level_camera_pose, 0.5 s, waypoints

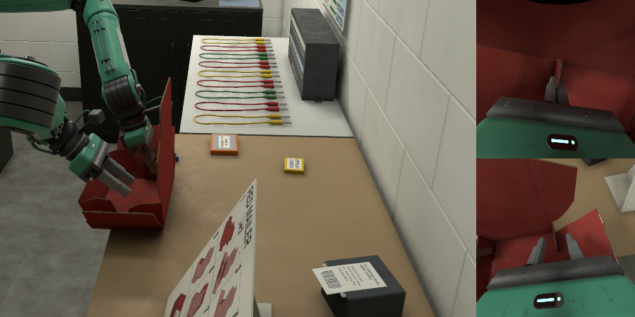R -212 658 1207, 76 65 0, 0 0 -100, 43. L -182 736 1442, 36 93 1, 1 0 -100, 2. Base. Camera 773, 2 44 90, 100 -4 0
R447664552576565500500500400043 L455684611536593501501500400002 B500500500

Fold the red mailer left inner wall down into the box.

R449681552576565499499500400033 L454686610533594500501500400000
